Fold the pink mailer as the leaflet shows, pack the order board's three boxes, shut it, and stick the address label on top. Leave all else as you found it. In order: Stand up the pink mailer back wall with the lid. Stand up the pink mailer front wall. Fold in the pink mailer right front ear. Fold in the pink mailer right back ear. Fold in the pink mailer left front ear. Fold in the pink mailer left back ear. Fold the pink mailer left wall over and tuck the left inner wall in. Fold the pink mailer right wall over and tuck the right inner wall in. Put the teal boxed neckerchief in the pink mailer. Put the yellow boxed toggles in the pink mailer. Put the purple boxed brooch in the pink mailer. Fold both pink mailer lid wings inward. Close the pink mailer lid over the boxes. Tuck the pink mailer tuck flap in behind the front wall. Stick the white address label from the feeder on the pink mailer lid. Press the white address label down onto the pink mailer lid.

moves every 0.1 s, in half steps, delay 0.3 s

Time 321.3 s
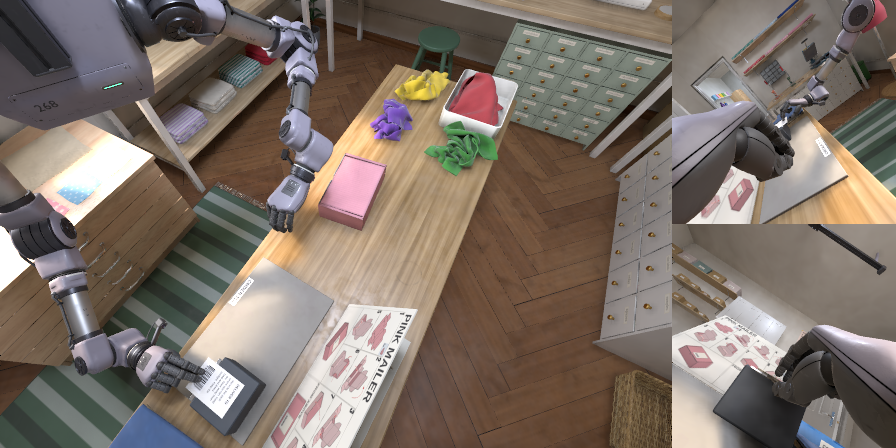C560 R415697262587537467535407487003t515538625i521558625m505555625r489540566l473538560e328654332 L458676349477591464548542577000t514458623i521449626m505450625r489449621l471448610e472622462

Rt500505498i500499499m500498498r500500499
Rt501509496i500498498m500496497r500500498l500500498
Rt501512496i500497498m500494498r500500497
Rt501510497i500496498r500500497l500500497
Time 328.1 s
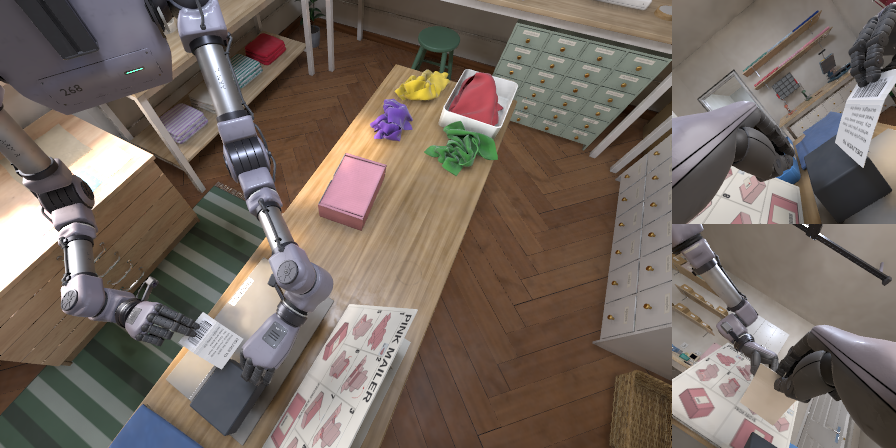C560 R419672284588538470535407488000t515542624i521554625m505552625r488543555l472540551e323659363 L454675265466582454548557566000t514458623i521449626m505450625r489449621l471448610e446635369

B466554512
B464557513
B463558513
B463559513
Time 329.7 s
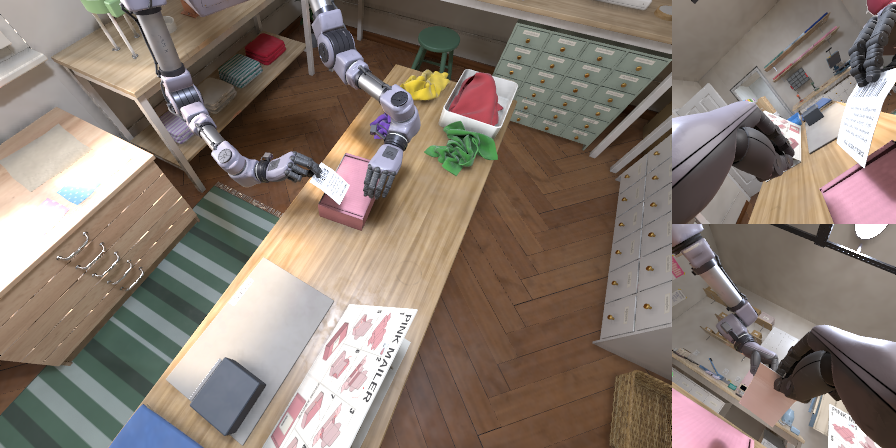C560 R486672394591538483537407493000t516542624i521554625m505552625r488543555l472540551e380659460 L523675379473582449538557573000t514458623i521448625m505450625r489449621l471448610e501635484

B490517504
B493511503
hold
hold
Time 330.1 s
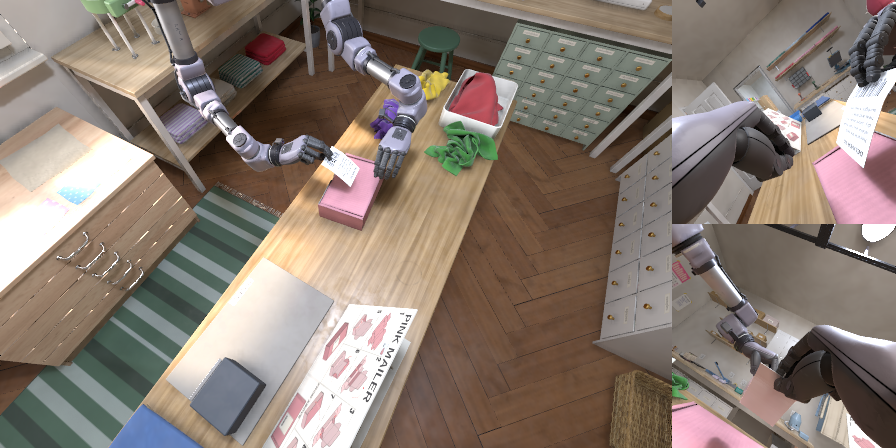C560 R492672406591538484537407493000t516542624i521554625m505552625r488543555l472540551e384659469 L529675392474582449537557573000t514458623i521448625m505450625r489449621l471448610e505635494

hold
hold
hold
hold
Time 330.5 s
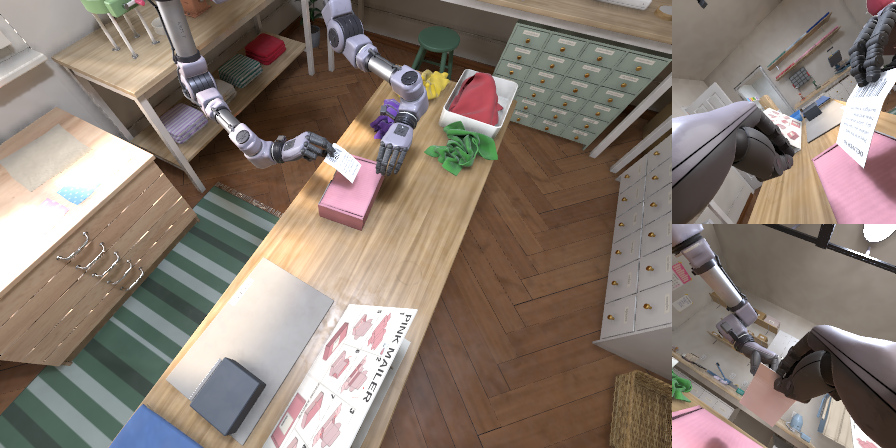C560 R492672408591538484537407494000t516542624i521554625m505552625r488543555l472540551e386659472 L530675394474582449536558573000t514458623i521448625m505450625r489449621l471448610e506635498

hold
R528516486500502500500
R554534473500504500500
R559540474
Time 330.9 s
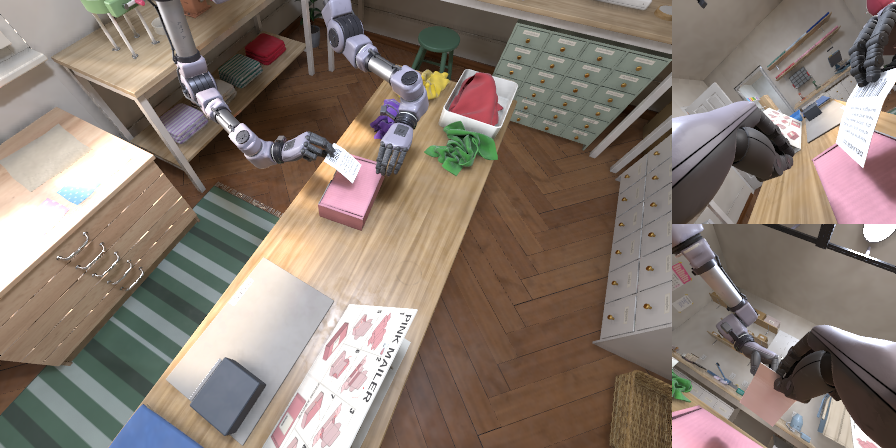C560 R493672408591538484537407494000t516542624i521554625m505552625r488543555l472540551e386659472 L530675394474582449536557573000t514458623i521448625m505450625r489449621l471448610e506635498

R537542483
R515546493
R498544499
R489542505
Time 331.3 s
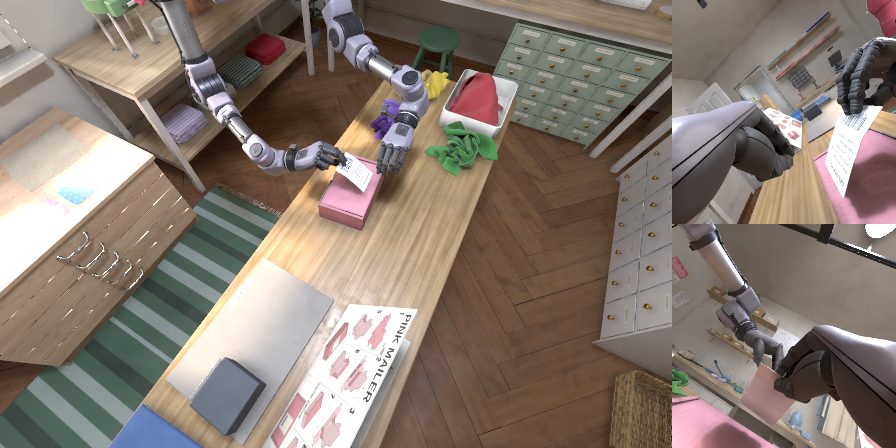C560 R502678403591537483536407493000t516542624i521554625m505552625r488543555l472540551e395658467 L530675394474582449536557573000t514458623i521448625m505450625r489449621l471448610e506635498

R485542507
R486536505
R490530503
R493516502
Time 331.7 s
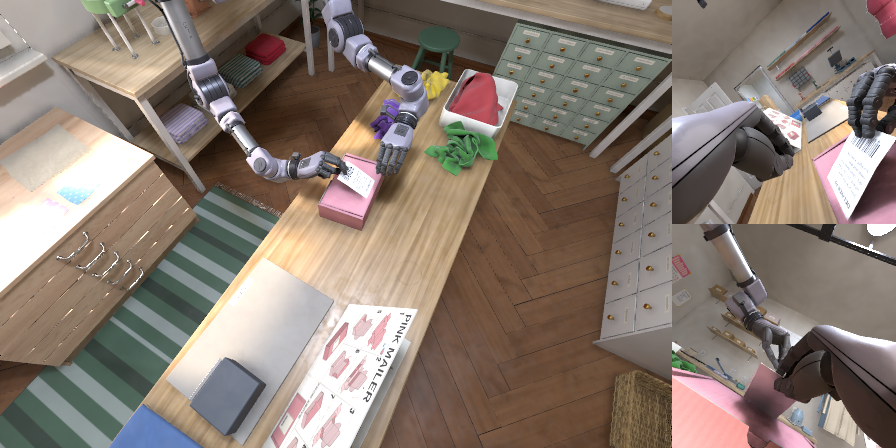C560 R502688403591537483537407493000t516542624i521554625m505552625r488543555l472540551e398657462 L530675394474582449536557573000t514458623i521448625m505450625r489449621l471448610e506635498

R497506500
hold
hold
L484516505
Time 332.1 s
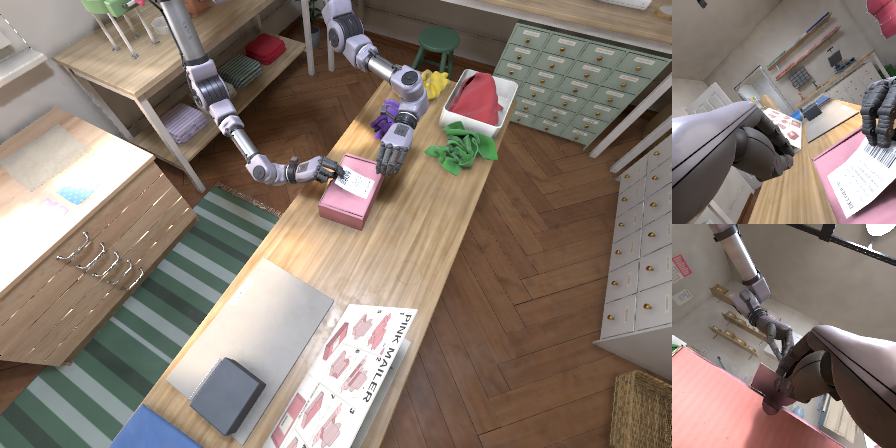C560 R500693404591537483537407493000t516542624i521554625m505552625r488543555l472540551e399656460 L530675394474582449536557573000t514458623i521448625m505450625r489449621l471448610e506635498

R502500501 L467532511500502500500
L461540513
L463538513500502500500
R501500498 L463538513
